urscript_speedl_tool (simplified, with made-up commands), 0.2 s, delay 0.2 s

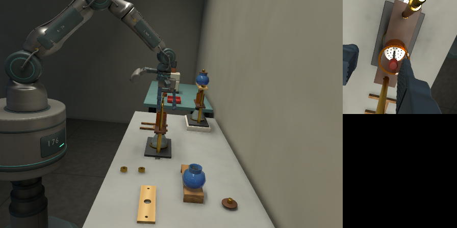R -21 338 1226, -2 100 -1, -100 -2 -1, 59. Base. Camera 557, 3 29 96, 100 -10 0

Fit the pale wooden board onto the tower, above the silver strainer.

speedl(in_tool([0.143, 0.016, -0.146, -0.02, 0.00, 0.00]), a=5)
rq_move(59)
set_base([0.000, 0.000, 0.00])
